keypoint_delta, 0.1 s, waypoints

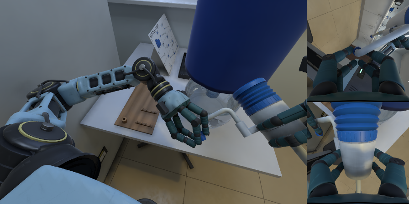R 275 257 158, -11 96 24, 92 0 40, 63, tips 18 -40 131, 19 39 131, -19 39 131, -19 -39 131. L 110 320 168, 59 38 -71, 53 -85 -2, 19, tips 18 18 129, 19 -17 131, -19 -9 131, -19 8 131. Base. Head 35 48. Camera 1312, 0 74 67, 100 0 0

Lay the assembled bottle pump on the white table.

R499500499516500510489498496t501536490i504447477m504448478r504553477 L500500500509484500490516501t500515501i500488499m500482500r500520499 B500500500 E497501
